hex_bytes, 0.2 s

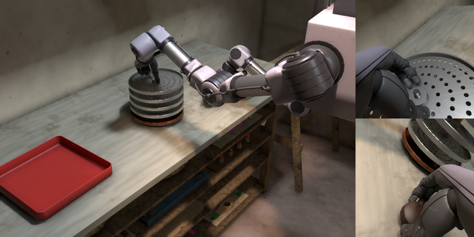R 152 838 1506, -1 100 0, -97 -1 -23, 37, tips 15 20 124, 23 71 125, 5 72 125, -12 43 55, -28 40 51. L -92 696 1439, 27 96 12, 32 3 -95, 41, tips 16 -18 124, 23 -73 126, 5 -75 125, -11 -40 66, -27 -38 60. Base. Camera 866, 0 52 85, 100 1 0

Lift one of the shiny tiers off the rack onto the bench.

7FA8037FC800800800A0680080080080080E80180080D800800800800800800800800800800800800800C6D7F67B08017FA8547FF800852801800800800800800800800800800
